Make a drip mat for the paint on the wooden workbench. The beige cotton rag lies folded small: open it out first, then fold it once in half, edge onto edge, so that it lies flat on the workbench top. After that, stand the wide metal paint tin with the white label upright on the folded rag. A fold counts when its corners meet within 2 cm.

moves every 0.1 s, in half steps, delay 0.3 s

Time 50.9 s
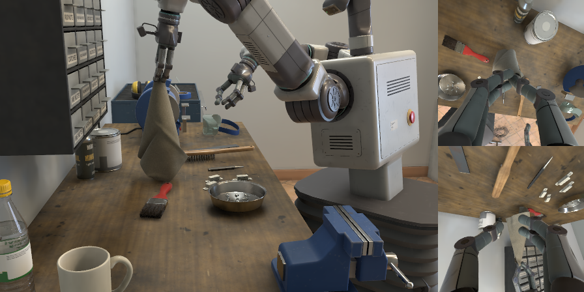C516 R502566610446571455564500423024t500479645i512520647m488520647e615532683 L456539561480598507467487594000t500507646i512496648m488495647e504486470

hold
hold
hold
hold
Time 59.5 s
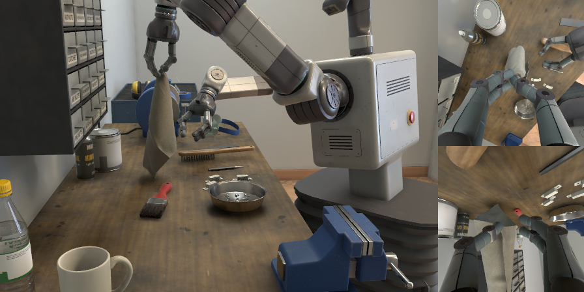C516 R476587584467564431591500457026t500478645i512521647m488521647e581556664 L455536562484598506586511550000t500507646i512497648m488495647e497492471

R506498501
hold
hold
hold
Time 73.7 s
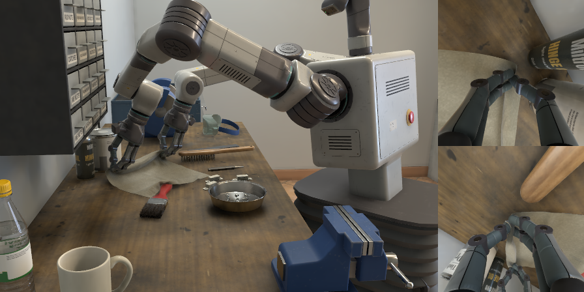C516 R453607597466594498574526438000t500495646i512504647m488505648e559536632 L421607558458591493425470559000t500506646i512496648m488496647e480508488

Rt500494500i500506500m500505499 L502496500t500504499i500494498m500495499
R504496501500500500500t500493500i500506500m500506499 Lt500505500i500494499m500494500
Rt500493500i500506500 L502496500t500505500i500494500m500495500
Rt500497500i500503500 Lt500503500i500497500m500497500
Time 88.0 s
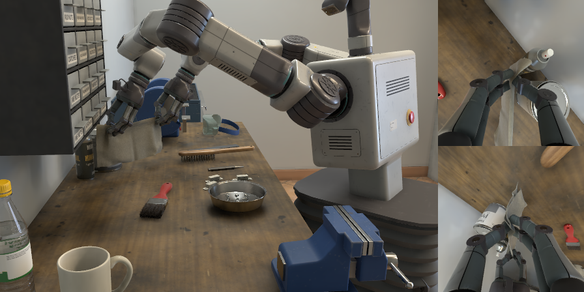C516 R451578596449584481574531440000t500493647i512505648m488504648e567526645 L421578559454584471424480562000t500509646i512496647m488496648e482503491

hold
hold
hold
R506516499504500503500 L505518497504500503500
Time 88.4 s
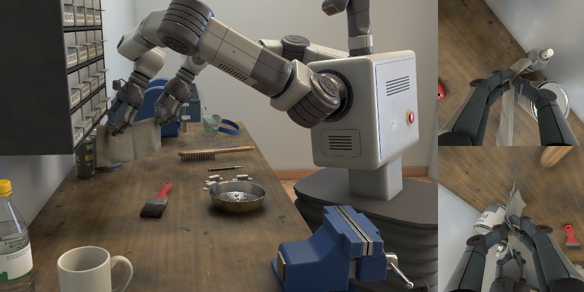C516 R451578596449584481574531440000t500493647i512505648m488504648e567526645 L421578559454584471424480562000t500509646i512496647m488496648e482503491

R507536495505500505500 L505538495505500507500
R516550489509502506500 L513550486506500509500
R526548483509502506500 L524546480508500510500
R536542475511502504500 L534542472510500510500
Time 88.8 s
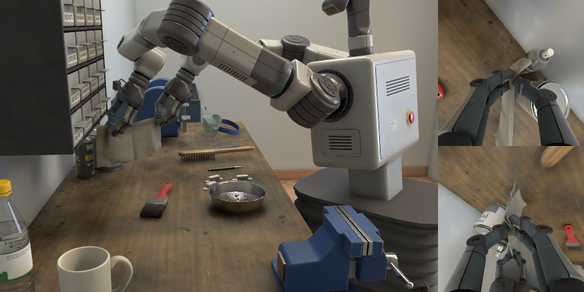C516 R451579596449584482573532440000t500493647i512505648m488504648e567526645 L421579559453584472424479562000t500509646i512496647m488496648e482504491

R543538470511502504500 L541540468513502509500
R543540468509502506500 L544540464513502507500
R543544470509502504500 L542544466513502507500e502528451
R538544471509502504500 L537546471513502507500e501532455
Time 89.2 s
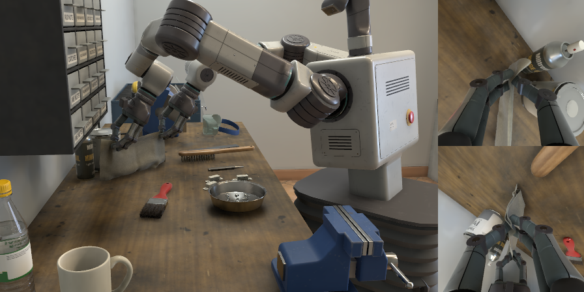C516 R455590592445583488571538441000t500493647i512505648m488504648e568525645 L425590556447582477426470560000t500509646i512496647m488496648e482506485

R536546473507502504500 L535546470511502504500e501536455
R536544475507502504500 L534542472510502502500e503534456
R533536476508502502500 L532538474510502500500e506528460
R531530480506502501500 L527530477508504500500e507526467
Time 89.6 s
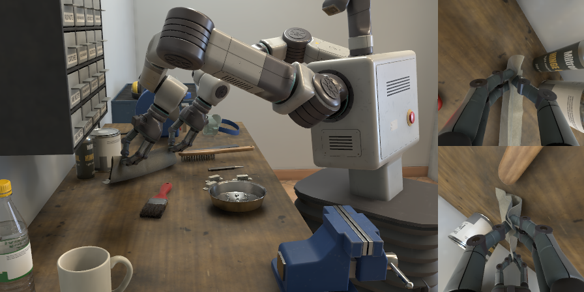C516 R463599585442581494569545443000t500493647i512505648m488504648e568520642 L433599549443581486429460558000t500509646i512496647m488496648e483511474

R524522484504502501500t500511496i500491496m500490496 L522522482506504499500t500489495e506524471
R514510493t500507497i500494497m500494497 L514512491t500492496i500505497m500506497
R509502498t500501498i500500498m500501498 Lt500498498i500498498m500499498
Rt500497498i500504498m500505498 L502496500t500502499i500494499m500494499
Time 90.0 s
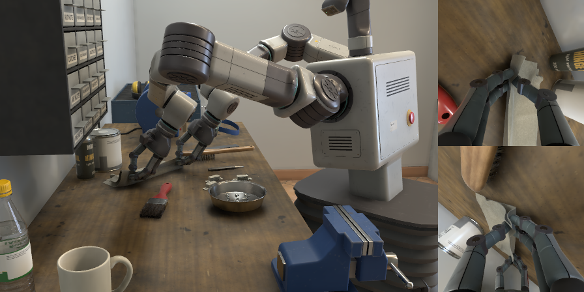C516 R470609580441580500567549445000t500493647i512505648m488504648e566517636 L440609543442581494431455557000t500509646i512496647m488496648e485519463

Rt500496499i500505499m500506498 Lt500503500i500494500m500494499
Rt500496500i500505500m500505499 Lt500504500i500495500m500494500
Rt500498500i500503500m500503500 Lt500502500i500498500m500497500
Ri500501500m500501500 Lm500499500
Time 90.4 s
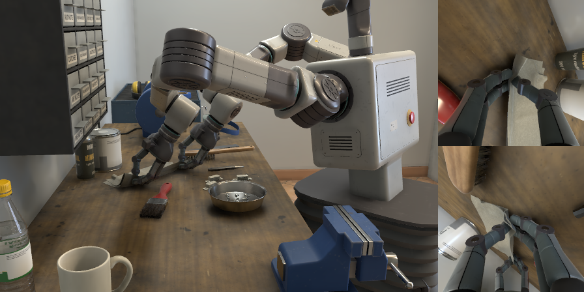C516 R471610579441580500567550445000t500491645i512507646m488507647e566517636 L441610543442582495431455557000t500509645i512493646m488493647e485519463

Rt500498500i500502500m500502500 Lt500502500i500498500m500498500
L504496499
Rt500497500i500503500m500503500 Lt500503500i500497500m500497500
R504496499t500497500i500504500m500503500 Lt500503500i500497500m500497500
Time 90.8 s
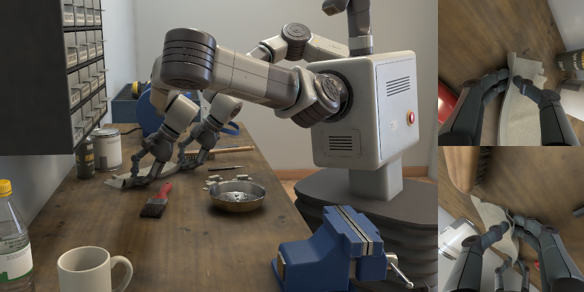C516 R471610579441580500567550445005t500488645i512511646m488511646e566517636 L441610542443582495431455557006t500512645i512489646m488489647e485519462

Ri500505500
hold
Rt500497500i500506501m500503500 Lt500503500i500497500m500497500
Ri500506501 L504496499
Ri500506501 Lm500497500
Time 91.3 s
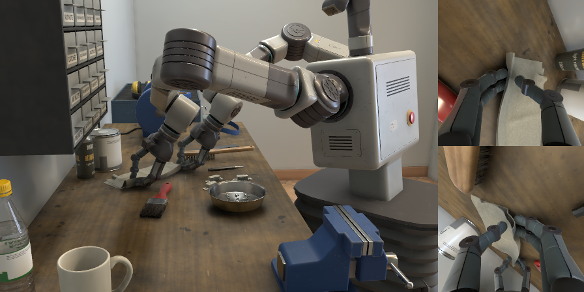C516 R471610579441580500567550445012t500485645i512514646m488514646e566517636 L441610542442582495431455557013t500516645i512486646m488486646e485519462

R504498499i500507501
Rt500498500i500508502m500502500 L504496499t500502500i500498500m500496501
R509496496495500495500i500508502 L509494496495500493500m500495501
R516492489490500488500t500497500i500511502m500503500e502510513 L514490491489500485500t500503500i500497500m500494501
R521488486487500483500t500497500i500511502m500503500 L517486487483500482500i500497500m500493501
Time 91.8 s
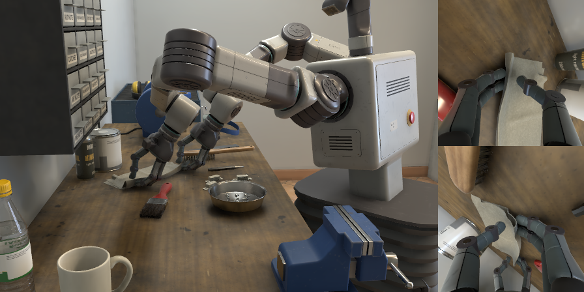C516 R471610579441580500567550445017t500482645i512516645m488517646e566517636 L441610542442582495431455557017t500518645i512483646m488484646e485519462

R519480486483500482500t500497500i500510502m500503500 L519480486481498482500t500503500i500497500m500496500
R514462493484500487500i500507501m500503500 L516460491484498489500i500497500m500499500
R506444499487498491500t500498500i500499499 L509442498488498500500t500503500i500497500m500499500
R504438501489498494500i500496499m500502500 L504438501493498507500t500502500
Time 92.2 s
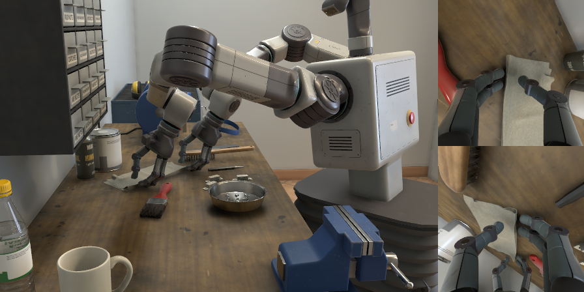C516 R474608576449586494571539442026t500479645i512525647m488520646e566518638 L444608540451586487427468560025t500521645i512480646m488478647e485518463

R502448500491498496500i500495499 L504450501494496507500
R502468498 L502468500495498505500
R502488500498500500500 L502486500
hold
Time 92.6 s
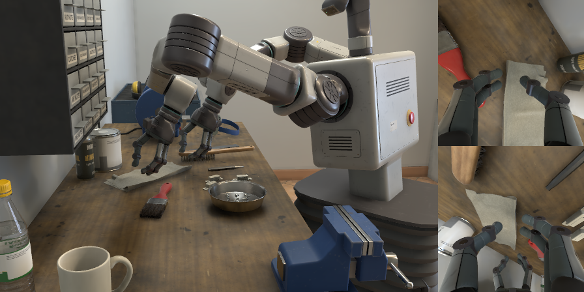C516 R475598576454588486574529439030t500477645i512526647m488523646e569520644 L445598539452585479426473561030t500524645i512477647m488477647e486513465

hold
R484504509502502500500 L487508512t500498500i500502500m500502500
R463510521504502503500t500504499i500497499m500498499 L468518526500500502500t500497499m500503499
R445518530505502503500t500502500i500498500m500498500 L450526537t500498500m500503500
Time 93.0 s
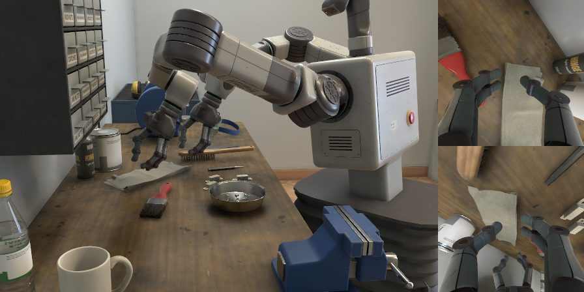C516 R475596576455588484575527439029t500476645i512523647m488523646e570520645 L445595539451584478426473561030t500524645i512477647m488477647e487511466

R436522532505502503500m500499500 L439528541500502500500t500499500
R441522529505502503500t500504499i500497500m500497500 L435524538501502496500t500496499i500503499m500504499
R452520523t500502500i500497500m500497500 L439514530501502494500t500499500i500501500m500501500
R459520520504500503500t500502500i500498500m500499500 L442506525504504493500t500497499i500502499m500503499
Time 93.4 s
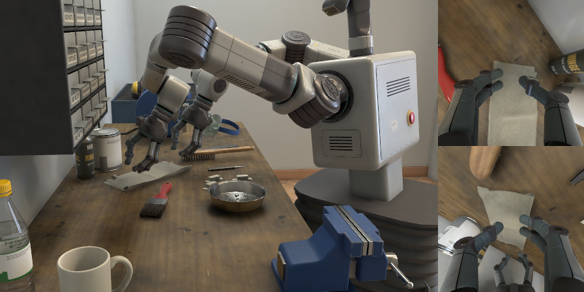C516 R466599580454588488573530439026t500479645i512522646m488522646e567523643 L437600545451584477426473561026t500522645i512479647m488479647e484509474

R466520518504502503500m500499501 L442502523504504489500t500500501i500501501m500501501e480528527
R473520515504502503500i500499500m500499500 L449504520504502491500t500499500i500501500m500501500e482524527
R479518514t500504499i500496499m500497499 L458510516504502493500t500496499i500503499m500503499e486518528
R488514508502500502500t500501500i500499500m500499500 L478512510t500499500i500501500m500501500e490516520
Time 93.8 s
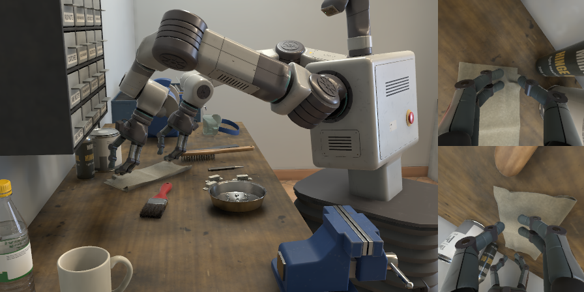C516 R455604585453588490573532439021t500481645i512519646m488520646e563531638 L423604551455587479426476562022t500520645i512480646m488482646e480511484

R499510504t500503499i500498499m500497499 L495516503500502498500t500497499i500503499m500503499
R504506501t500498501i500501501m500500501 L502514500t500501500i500499500m500500501
R504506499 L502514498t500501501i500500501m500498501
L501510496t500502501i500499501
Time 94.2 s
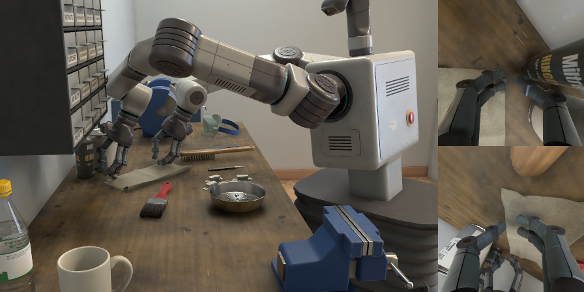C516 R450609588452587492572534439017t500483645i512517646m488518646e560536635 L415607554459589481425479563018t500518645i512482646m488483646e477515488

L500502492
L496500489m500498500
Ri500503501 L496498489
L496498489m500497501
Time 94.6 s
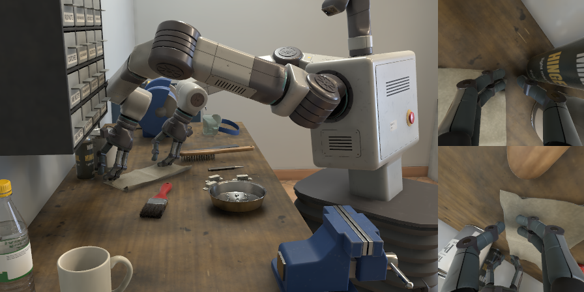C516 R450610588452587492572534439018t500481646i512516646m488518647e560536635 L415610554459589481425480563019t500519645i512482647m488484646e476516489

Ri500504501 L496496491
R504500501 L497486493m500496501
Ri500505502 L500476498m500496501
L502470500m500498500
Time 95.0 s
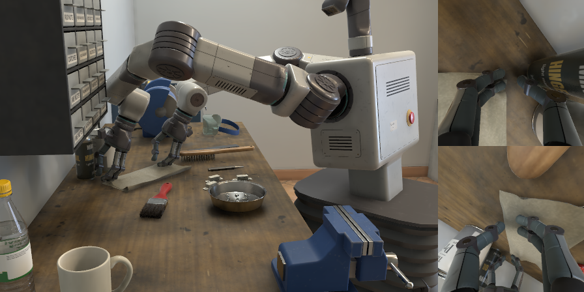C516 R450610587452587492572534439018t500481646i512516646m488518647e560536635 L414610552460590481425480563019t500519645i512482647m488484646e476517487

Ri500506502 L502472500m500501500
L504482499
Ri500506502
Ri500507502
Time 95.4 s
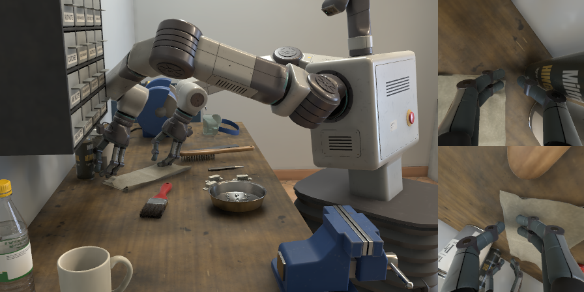C516 R450610588452587492572534439019t500481646i512516646m488518647e560536635 L413606551460589481425480563021t500519645i512482647m488480647e477516486

hold
R504498501 L504496501t500503500i500497500m500497500
R504488501 L507494504t500509500i500491500m500491500
R506474501i500508503 L515494507t500514500i500486500m500486500
R523462509498500500500i500505502 L525492509499500504500t500517500i500483500m500483500
R541452520496500499500i500498499 L532490513498500508500t500518500i500482500m500482500
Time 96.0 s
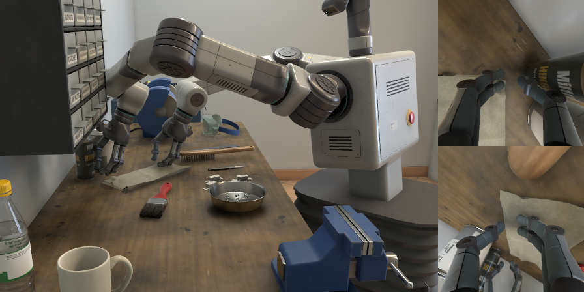C516 R450610588452587492572534439019t500481646i512517646m488518647e560536635 L413605551459589481425480563021t500519645i512482647m488481647e477515485

R557444530496498501500i500495498 L540488516498500512500t500518500i500481500m500481500
R568438536494498501500 L545488519497502514500t500519500i500481500m500481500
R576438540495500497500i500497499 L544488523493506517500t500519500i500481500m500481500e501486527
R583442543497502495500 L541486529490510518500t500518500i500481499m500481499
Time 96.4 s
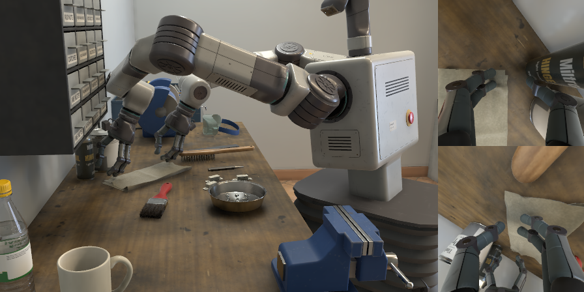C516 R456602590452587490572533439022t500481646i512522648m488518647e566529643 L418604554456588480426477563061t500540645i512462647m488462647e478512487

R590450549499504496500 L538484534486514518500t500519500i500482500m500482500e499488545
R596458552501506494500e572460555 L536482536482518517500i500486500m500486500e497496546
R594460552501506494500e574462548 L533482537480520518500i500491500m500491500e493506545
R594460552502506492500 L533482539480520518500t500507499e492508547
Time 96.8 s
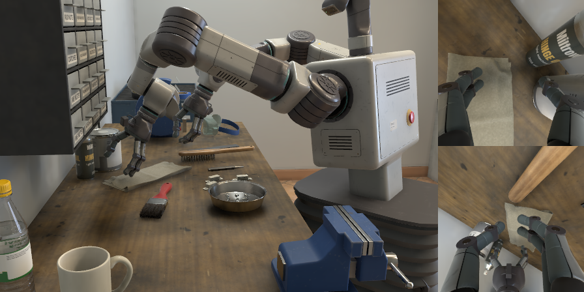C516 R472590599453587488572530438020t500481646i512519647m488518647e580519658 L427601559445580479433472569108t500563646i512438647m488438647e479508493

R595462554502508492500 L533482539480520518500t500508498e494508550
R595462554501508494500 L533484539480520518500t500507498e496508550
R595462554501506494500 L531486539480520518500t500501499e495512546
R597460554502506492500 L527486538480522520500t500499500e494518548
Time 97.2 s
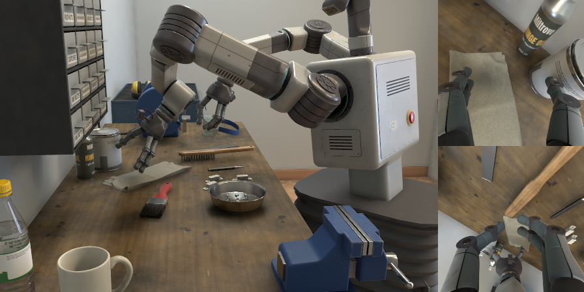C516 R492581610456589491570528434020t500481646i512518647m488518647e597511668 L433598567432569477447475581126t500573646i512426647m488426647e478509501

R588466548502506492500 L518488534482520519500e496516542
R582472547502504492500 L508496532482518519500e496518542
R578472546502504492500 L496502532482518519500e491534537
R578476546501504494500 L487506532480520518500e486546530
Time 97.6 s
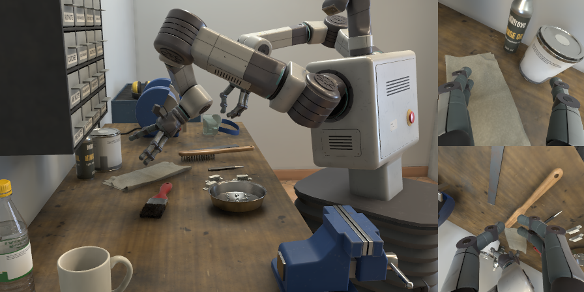C516 R509575621458591494568527432020t500481646i512518647m488518647e613508674 L438595575421557478462481590126t500576645i512426647m488426647e478510508

R578478546501502494500 L483508531480520518500e484552519
R573474543501502494500 L486504530484518517500e487546514
R562482535502502492500 L491510523485516513500e489540512
R546482526 L491500516489512512500e494526509
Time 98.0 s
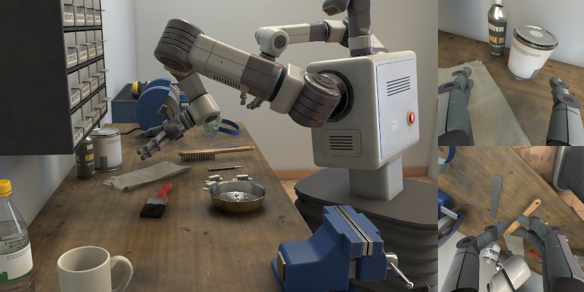C516 R527570631462592496567524430020t500481646i512518647m488518647e631510678 L437596582411543483477491597126t500576645i512426647m488426647e476517515

R526496511501502496500 L496502507494508507500e496520507
R507494504
hold
L501498496
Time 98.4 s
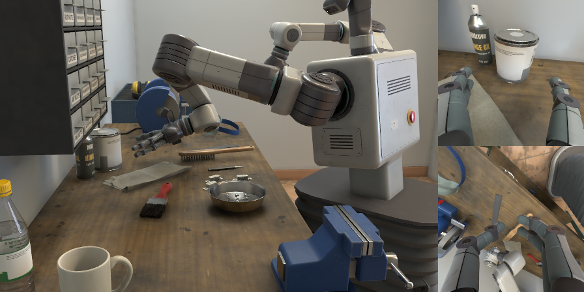C516 R541566639466594497567522429020t500481646i512518647m488518647e646513680 L434597588406531489489500599126t500576645i512426647m488426647e473525517

hold
hold
L500498498
L499498496
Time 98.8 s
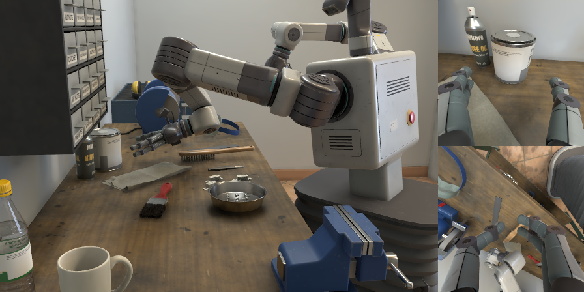C516 R541565640466594497566522429020t500481646i512518647m488518647e646513680 L434597588405531491490500599126t500576645i512426647m488426647e473525517

hold
R501498496
L502498498
hold
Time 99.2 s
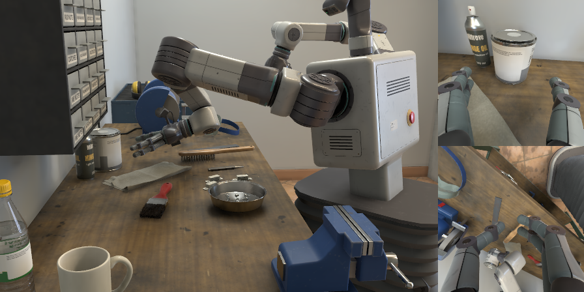C516 R541565640466594497566522429020t500481646i512518647m488518647e646513680 L434597588405531490490500599126t500576645i512426647m488426647e473525517

L492498498
L474498497
L456498493
L446498493
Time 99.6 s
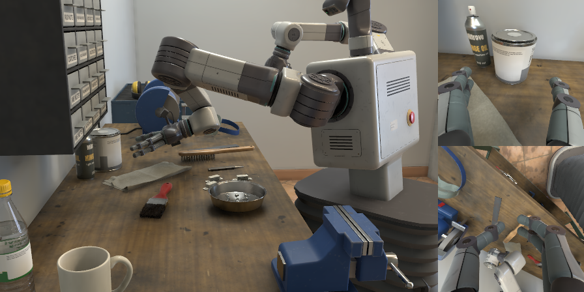C516 R541566639466594497566522429020t500481646i512518647m488518647e646513680 L434597588405531491490500599126t500576645i512426647m488426647e473525517

L442498492
L440500492
L442500492e496514491
L444500493e495516493
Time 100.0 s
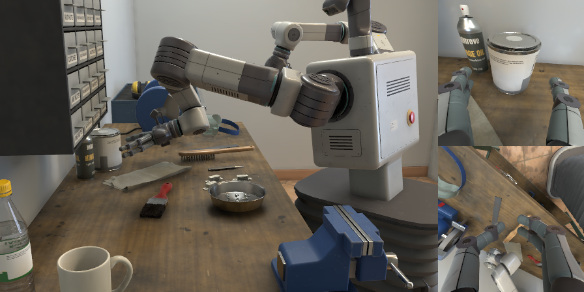C516 R541566639466594497566522429020t500481646i512518647m488518647e646513680 L424598587405531490490500599126t500576645i512426647m488426647e473525515

L448498494
L458498496
L474496499
L490496498
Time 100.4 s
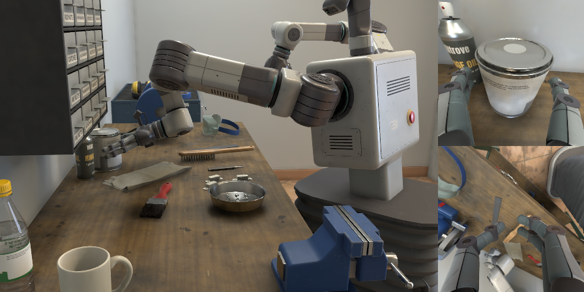C516 R541566639466594497566522429020t500481646i512518647m488518647e646513680 L411598586405531490490500599126t500576645i512426647m488426647e472527513

hold
hold
Lt500497501i500501500m500501500
L500498498t500491503i500507502m500507502
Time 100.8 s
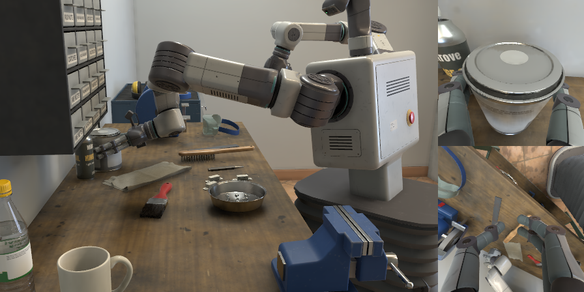C516 R541566639466594497566522429020t500481646i512518647m488518647e646513680 L406598586405531490490500599126t500576645i512426647m488426647e472528512

Lt500497501i500501500m500502500
Lt500491503i500506502m500506502
Lt500502499i500499499m500498499
Lt500497501i500502501m500502501
Lt500504497i500498498m500498498
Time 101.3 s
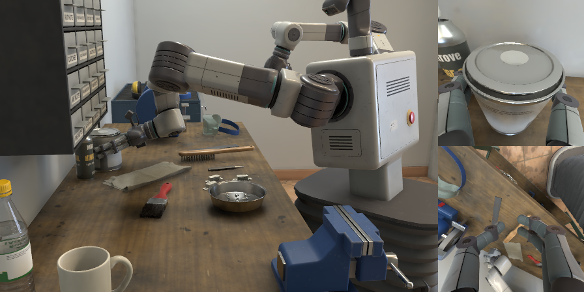C516 R541566639466594497566522429020t500481646i512518647m488518647e646513680 L406598585405531491490500599124t500570647i512430648m488430648e472528512

Lt500499500i500501500m500501500
Lt500486503i500511503m500510503
Lt500500499i500499499m500499499
Lt500493501i500504501m500505501
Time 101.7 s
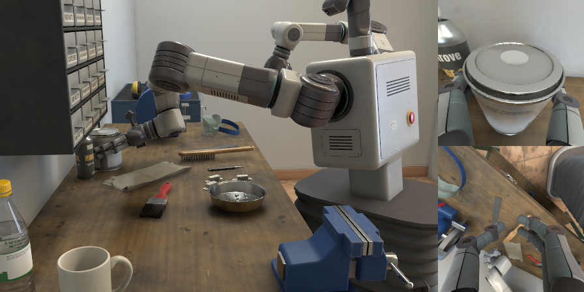C516 R541566639466594497566522429020t500481646i512518647m488518647e646513680 L406598585405531491490500599122t500569647i512431648m488431648e472528512

Lt500483502i500512502m500512502
Lt500468501i500525503m500525503
Lt500474500i500520502m500520502
Lt500481499i500513500m500514500
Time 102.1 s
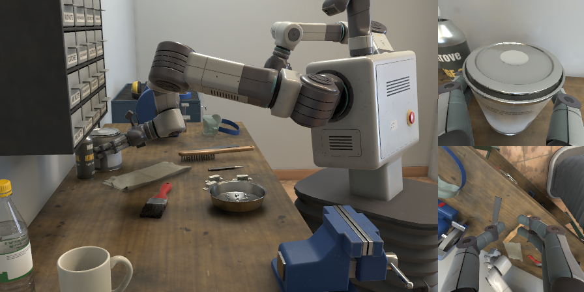C516 R541566639466594497566522429020t500481646i512518647m488518647e646513680 L406598585405531490490500599111t500563648i512435648m488435649e472528512

Lt500490500i500506500m500507500
Lt500493500i500502500m500504500
Lt500497501i500499500m500501500
Lt500495501i500501500m500502500
Lt500492500i500506499m500507499
Lt500480499i500514500m500514500
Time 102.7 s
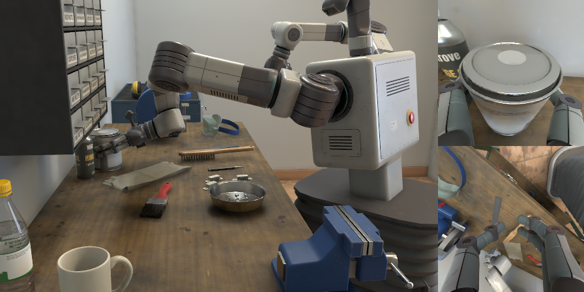C516 R541566639466594497566522429020t500481646i512518647m488518647e646513680 L406598586405531491490500600100t500558647i512441649m488441649e472528512

Lt500468497i500523500m500524500
Lt500463496i500527500m500528500
Lt500465497
Lt500464496i500528500m500530500
Li500529500
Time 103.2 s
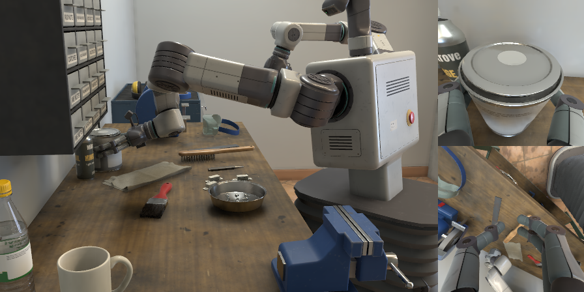C516 R540566639466594497566522429020t500481646i512518647m488518647e646513680 L406598586405531491490500599097t500556647i512443648m488442648e472528512

Lt500463496
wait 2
L505482497
L507468495
L518460489
L534464482
L561472470e503486474
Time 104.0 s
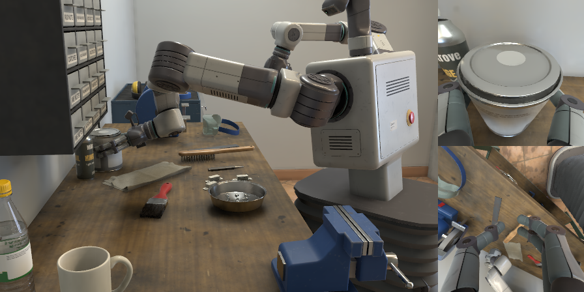C516 R540566639466594497566522429020t500481646i512518647m488518647e646513680 L406598585406531490490500599096t500555646i512443648m488442648e472527512

L579478461e501488465
L586484456e502490468
L587488454
L586488456e510470492
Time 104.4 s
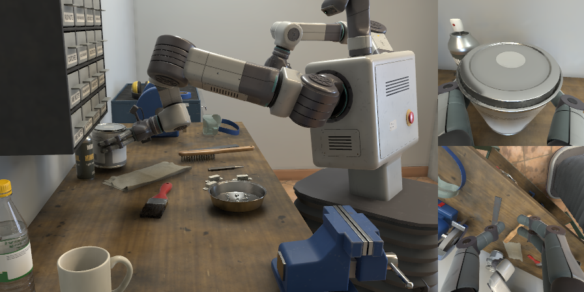C516 R540565639466594497566522429020t500481646i512518647m488518647e646513680 L413593582405531491490500600096t500555646i512442648m488442648e473523507

L584488456
L577492461
L562500468
L539508479
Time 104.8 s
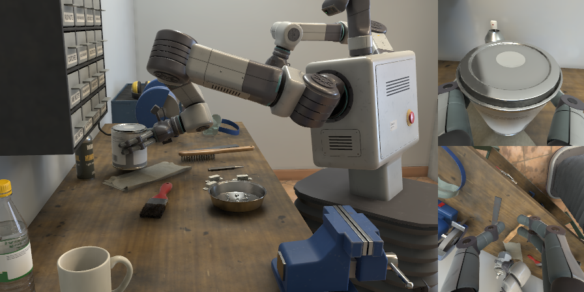C516 R540565639466594497566522429020t500481646i512518647m488518647e646513680 L433591571405531491490500600096t500555646i512442648m488441648e475518500

L518516489
L509522498
L504522499
L504510499
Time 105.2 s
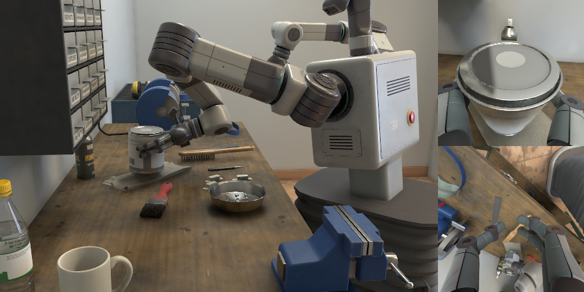C516 R541565639466594497566522429020t500481646i512518647m488518647e646513680 L443592565405531491490499600096t500555646i512442648m488441648e475517499

hold
hold
hold
hold
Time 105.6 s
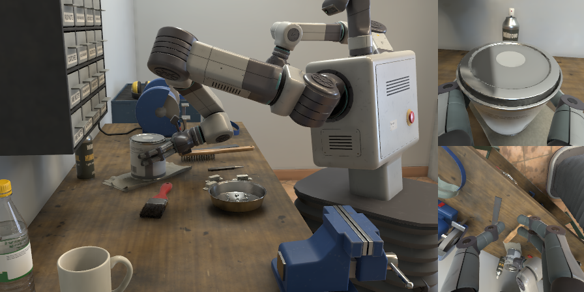C516 R540566639466594497566522429020t500481646i512518647m488518647e646513680 L444598565405531490490500599096t500555646i512442648m488441648e474519502

hold
hold
L504492501
hold
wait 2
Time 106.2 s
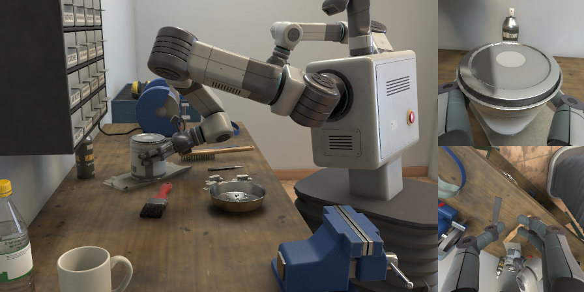C516 R540566639466594497566522429020t500481646i512518647m488518647e646513680 L444598565405531491490500599096t500555646i512442648m488441648e474519502

Lt500469498i500525500m500527500
Lt500472499i500522501m500524501
L502496500t500486501i500511501m500512501
Lt500499500i500501500m500501500
Lt500501500i500499500m500499500
Lt500501500i500499500m500499500
hold
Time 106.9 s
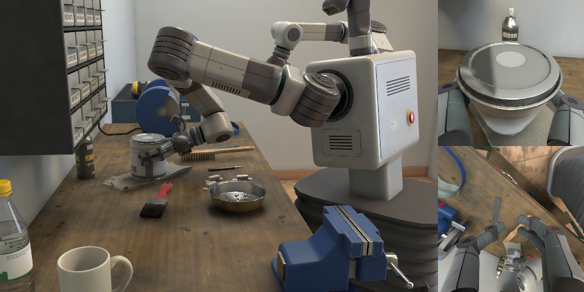C516 R540566639466594497566522429020t500481646i512518647m488518647e646513680 L444598565405531491490500599098t500556646i512441648m488440647e474520503

hold
Lt500503500i500497501m500497501
hold
Lt500503500
